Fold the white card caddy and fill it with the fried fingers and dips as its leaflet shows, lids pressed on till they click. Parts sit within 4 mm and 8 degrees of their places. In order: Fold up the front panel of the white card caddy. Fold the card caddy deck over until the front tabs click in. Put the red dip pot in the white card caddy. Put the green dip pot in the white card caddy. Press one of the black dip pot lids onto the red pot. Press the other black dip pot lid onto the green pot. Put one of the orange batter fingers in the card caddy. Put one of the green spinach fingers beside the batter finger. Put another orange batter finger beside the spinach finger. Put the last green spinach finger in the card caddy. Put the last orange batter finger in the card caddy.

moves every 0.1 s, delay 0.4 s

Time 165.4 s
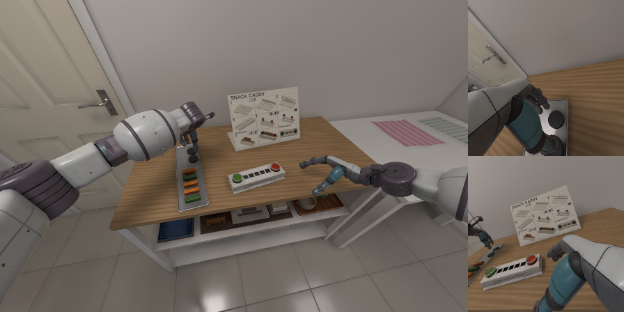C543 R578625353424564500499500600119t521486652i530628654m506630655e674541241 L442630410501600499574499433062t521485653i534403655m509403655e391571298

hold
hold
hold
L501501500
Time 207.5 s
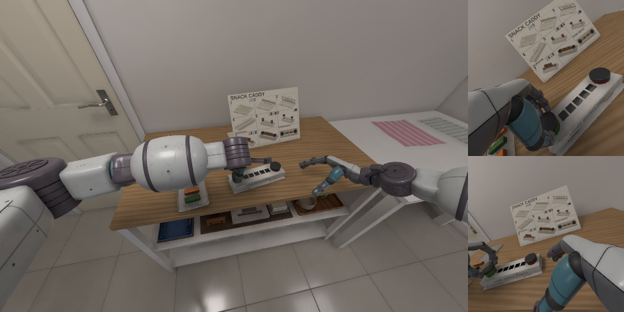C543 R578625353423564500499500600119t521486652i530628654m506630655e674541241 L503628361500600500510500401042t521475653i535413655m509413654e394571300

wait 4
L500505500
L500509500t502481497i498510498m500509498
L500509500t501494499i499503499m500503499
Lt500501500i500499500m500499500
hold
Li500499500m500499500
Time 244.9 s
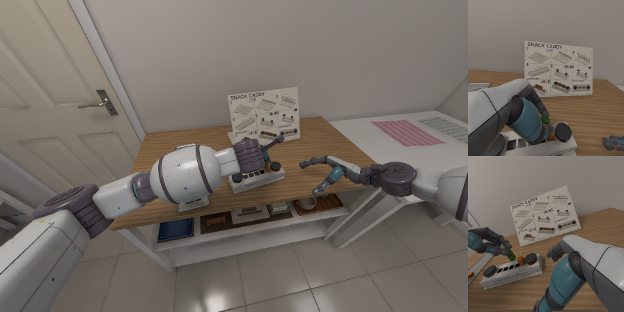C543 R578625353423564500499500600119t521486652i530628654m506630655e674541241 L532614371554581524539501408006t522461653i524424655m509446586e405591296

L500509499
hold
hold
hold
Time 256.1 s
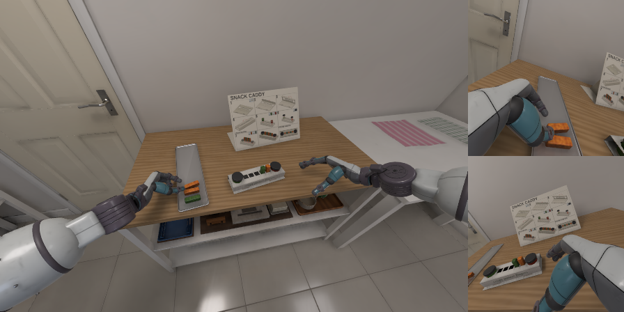C543 R578625353423564500499500600119t521486652i530628654m506630655e674541241 L440635352566564539551500414013t521465653i523418655m508446593e344587219

L498501492500508500500
L499500497
hold
hold
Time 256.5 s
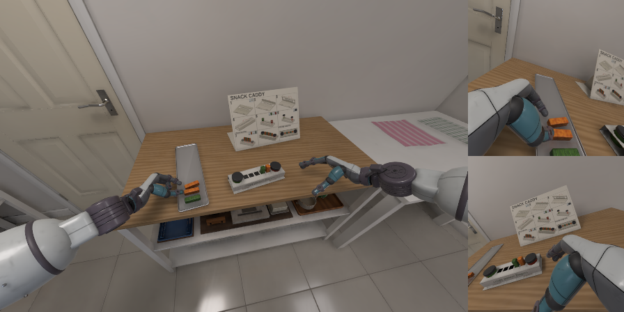C543 R578625353423564500499500600119t521486652i530628654m506630655e674541241 L440636348570564531541500409013t521465653i523418655m508446593e342582218

hold
hold
hold
hold
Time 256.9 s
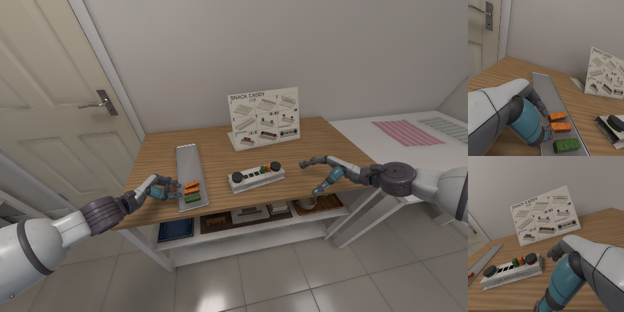C543 R578625353423564500499500600119t521486652i530628654m506630655e674541241 L440636346572564526534500406013t521465653i523418655m508446593e341578217

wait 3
L500501500
L501507500
L502514499
L505513500500501500500
L508507501e503505506
L510502503e503504507
L510501503e504506506
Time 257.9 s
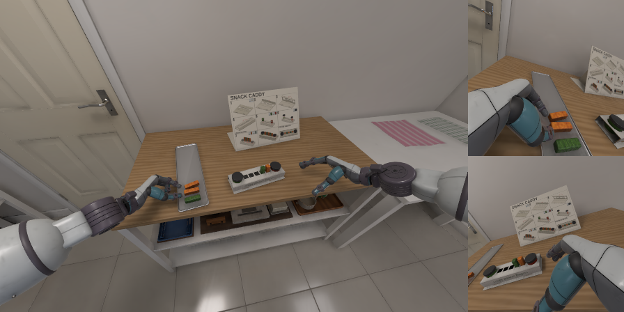C543 R578625353423564500499500600119t521486652i530628654m506630655e674541242 L440638346572564526534500406013t521465653i523418655m508446593e341579217

L510501503e504507506
L509501503e503506506
L506501502e502504504
Le501502501
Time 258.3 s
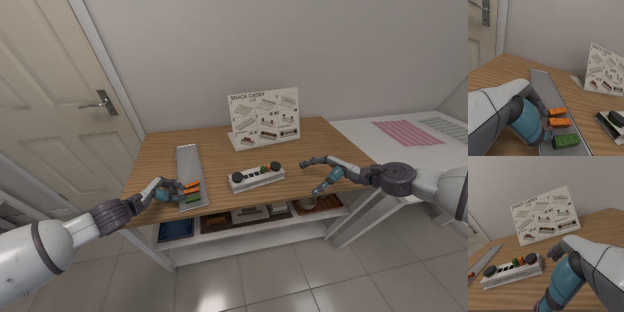C543 R578625353423564500499500600119t521486652i530628654m506630655e674541242 L443641346572564526534500406013t521465653i523418655m508446593e342582219

hold
Lt500499500i501504500
Lt500496500i501507500
hold
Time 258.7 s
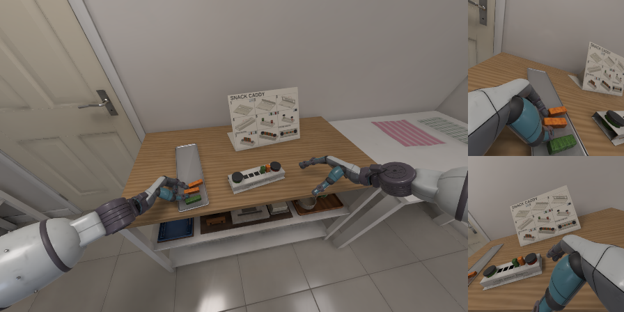C543 R578625353423564500499500600119t521486652i530628654m506630655e674541241 L446641347572564526534500406013t521465653i523418655m508446593e343584221

Lt500496500
Lt499500500i500502499
Li500503499m500500499
Lt500500499m500500498
hold
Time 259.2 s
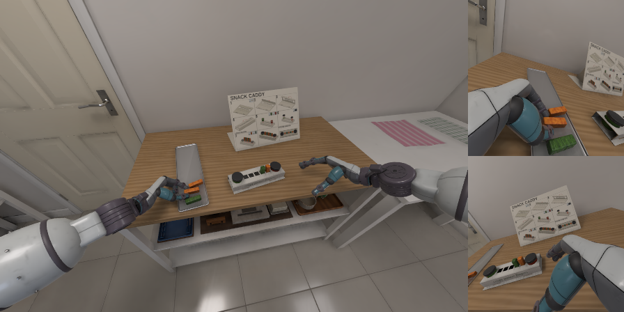C543 R578625353423564500499500600119t521486652i530628654m506630655e674541242 L446641347572564526534500406008t522463653i524424655m508446593e344584221

hold
Lm500500499
hold
hold
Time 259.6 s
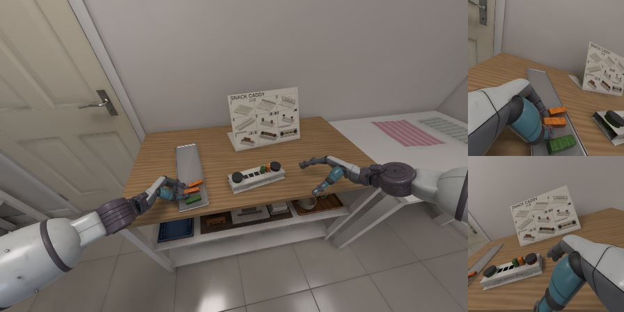C543 R578625353423564500499500600119t521486652i530628654m506630655e674541242 L446641347572564526534500406008t521463653i524425655m508446592e344584221

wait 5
L502491500
L504482501
L508474503
L512472505e499491511
L515471505e499491513
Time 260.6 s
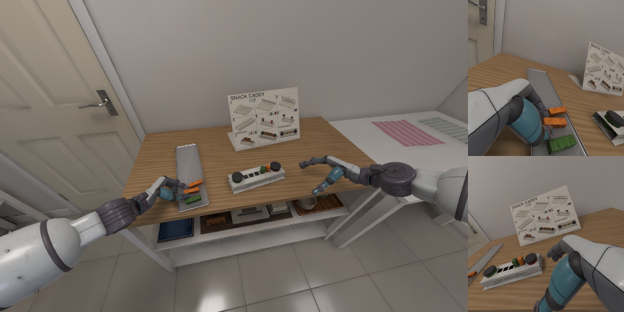C543 R578625353423564500499500600119t521486652i530628654m506630655e674541242 L446641347572564526534500406008t522464653i524426655m508445591e344584221

L513473504e500492512
L508483502e500496507
Le500498503
Lt500498500
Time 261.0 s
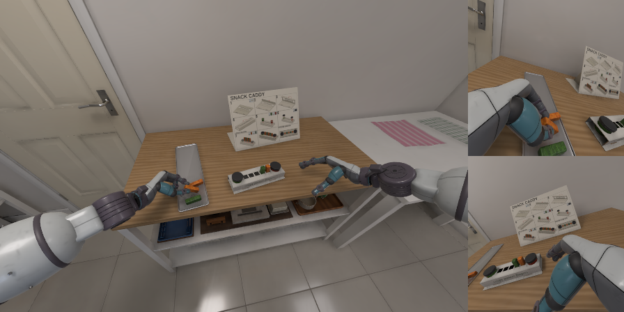C543 R578625353423564500499500600119t521486652i530628654m506630655e674541242 L449632348572564526534500406008t522464653i524426655m508445591e343581224

hold
hold
hold
hold
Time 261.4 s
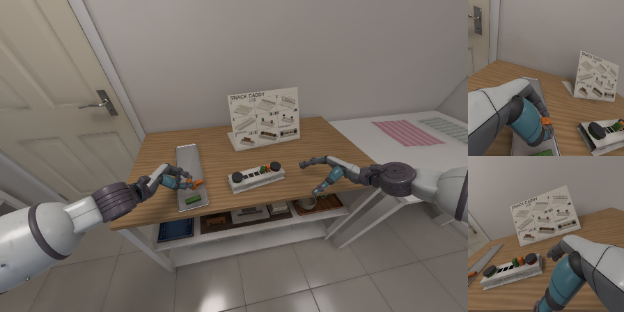C543 R578625353423564500499500600119t521486652i530628654m506630655e674541242 L453625349572565526534500406008t522464653i524426655m508445591e343579227

hold
hold
L502487501t500497500
L508475503i500502499m501500497
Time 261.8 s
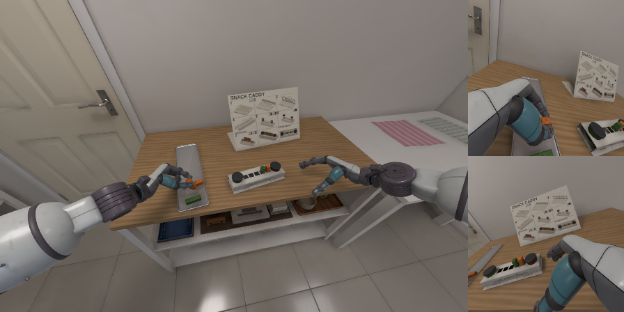C543 R578625353423564500499500600119t521486652i530628654m506630655e674541242 L453625349572564526534500406007t522463653i524426655m508445591e343579227

L523472507500499502500m501500496e505496524
L539479510499499504500t501497499i501503499
L550488514498499505500m500500498
L555495516498499505500e530518555
L556499516498499505500t500496499i500504499m500500498e535518556
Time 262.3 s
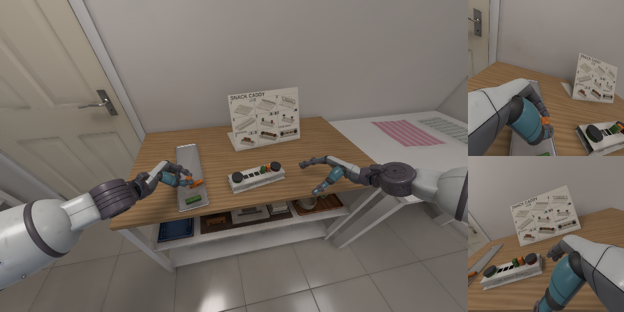C543 R578625353423564500499500600119t521486652i530628654m506630655e674541242 L454620350572564526534500406006t521462653i524426655m508445590e343578228

L556499516499499505500e538516555
L555500515498499505500e541514554
L555500515498498505500e544511553
L555499515499498505500t501496499e547508551
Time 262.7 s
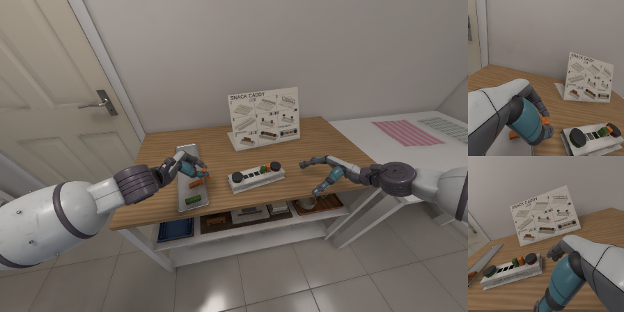C543 R578625353424564500499500600119t521486652i530628654m506630655e674541241 L472614355568569525535500406006t522462653i524426655m509445587e351582246

L556499515499499505500t501495499m500500499e550506548
L555500516499499505500i501505499m500500498e551504545
L553499515499499505500t501494499i501506499e551501541
L545499512499499504500m500500498e545500533
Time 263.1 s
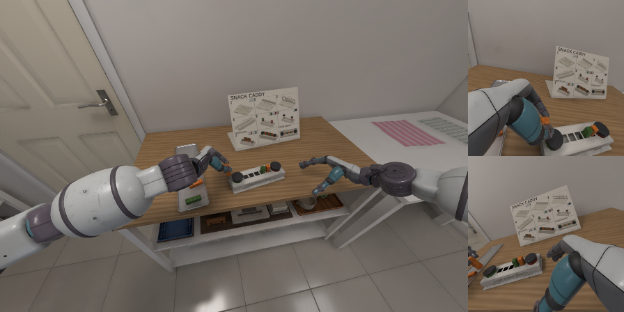C543 R578625353424564500499500600119t521486652i530628654m506630655e674541242 L494614361563574524537499407006t521462653i524426655m509445585e368588269

L534499509499499503500m500500498e535499524
L518500505e520499513
Lt501496499i500504499
Lt501497499i500503499m500500501
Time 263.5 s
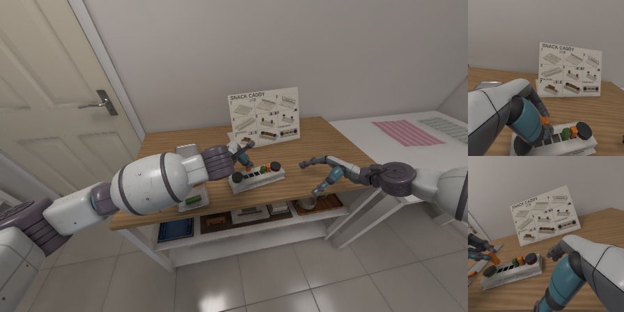C543 R578625353424564500499500600119t521486652i530628654m506630655e674541242 L516614367558578524538500407006t521462653i524426655m509445583e388589287

L499500500m500500502
Lm500500503
hold
hold
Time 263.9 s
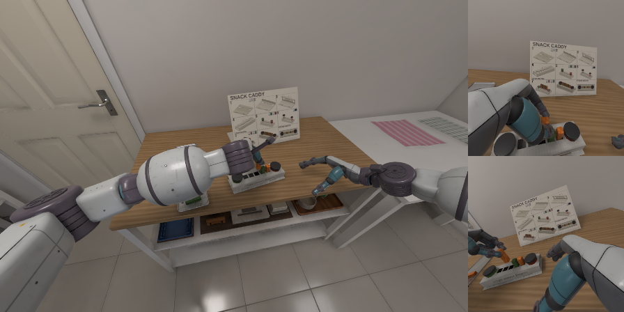C543 R578625353423564500499500600119t521486652i530628654m506630655e674541241 L525614369555580523539500408006t522462653i524426655m509445582e397589294

hold
hold
hold
hold
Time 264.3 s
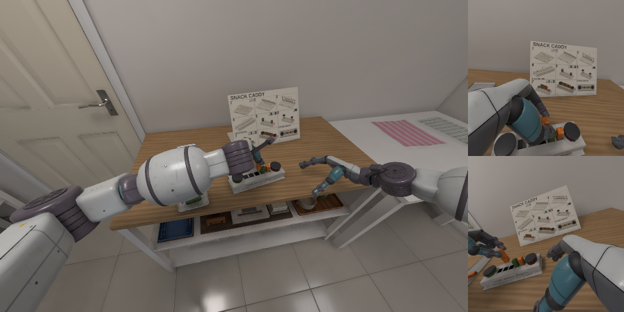C543 R578625353423564500499500600119t521486652i530628654m506630655e674541241 L525614369556580523539500408006t522462653i524426655m509445584e398589293

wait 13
L500506500502499503500
L500512499503498505500
L500519499
L500521500e501508496
L500520500
L499515500
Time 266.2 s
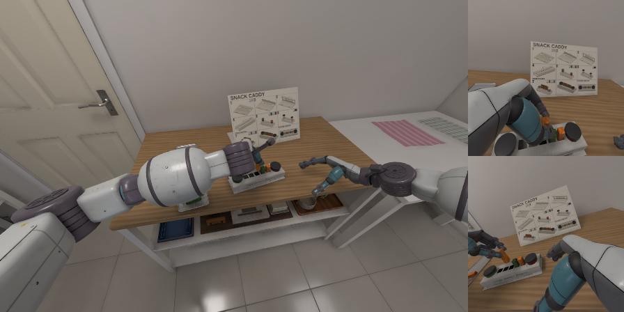C543 R578625353424564500499500600119t521486652i530628654m506630655e674541242 L525616370553581525539503408006t522462653i524426655m509445585e398589294

L500509499
hold
hold
hold
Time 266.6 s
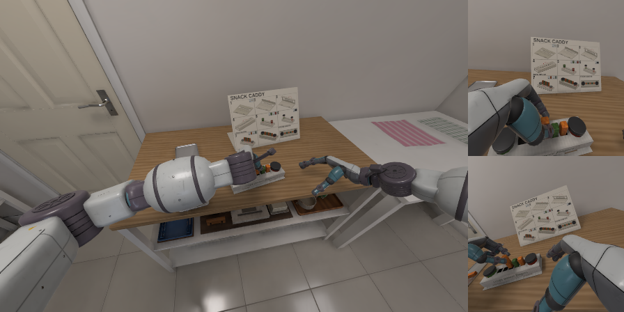C543 R578625353423564500499500600119t521486652i530628654m506630655e674541241 L525624370552582526540504409006t522462653i524426655m509445585e399593292

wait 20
L500511500
L500520500i500503499e500508496
L499518500t500499500i500501500
Lt500501500i500499500
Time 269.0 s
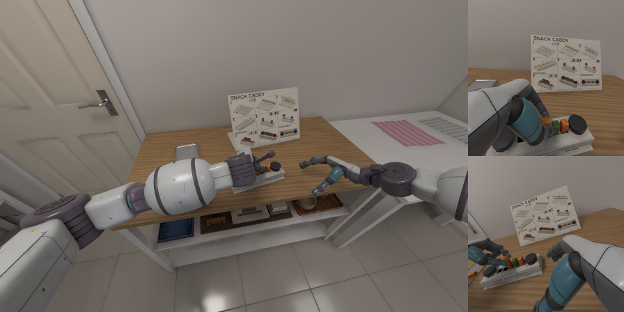C543 R578625353423564500499500600119t521486652i530628654m506630655e674541242 L525625369552581526540504409006t522462653i524426655m509445585e399594292

hold
Lt500501500i500499500
Lt500501500i500499500
Lt500503500i499497500
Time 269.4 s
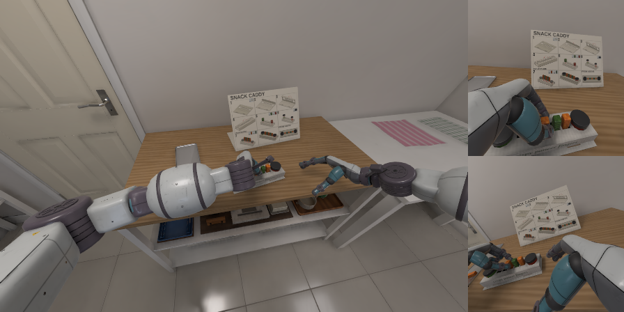C543 R578625353424564500499500600119t521486652i530628654m506630655e674541241 L525630370552581526540504409007t522462653i524425655m509445585e399596290

Lt500505500i499493500m500500502
Lm500501504
Lt500502500m499500506
Lt500499500m499501504
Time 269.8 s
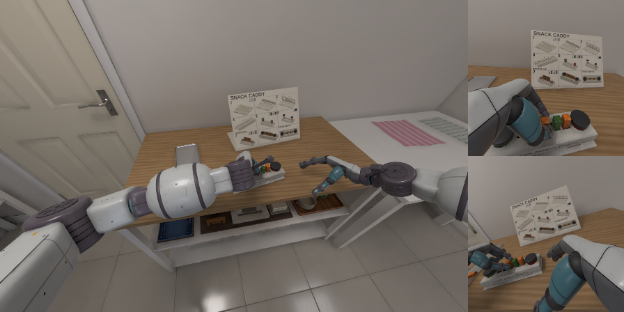C543 R578625353423564500499500600119t521486652i530628654m506630655e674541241 L525630370552581526540504409009t522464653i524424655m509445585e399596290

Lm500500503
Lm500500503
hold
hold
